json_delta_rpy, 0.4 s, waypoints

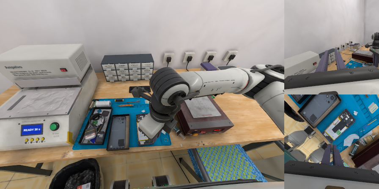R 290 -71 93, 0 0 -100, 63 -77 0, 9. L 377 345 354, 73 -68 1, -68 -73 0, 24. Base. Head -5 46. Camera 150 -7 476, 70 -6 -72, -9 -100 0

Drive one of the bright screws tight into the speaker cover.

{"right": {"position": {"x": 0.9, "y": -0.4, "z": -1.9}, "rotation": {"roll": 0.1, "pitch": 0.1, "yaw": -54.6}, "grip": 0.00}, "left": {"position": {"x": 0.3, "y": -0.1, "z": -0.3}}, "base": {"forward": -0.1, "left": 0.0, "turn_left": 0.0}}
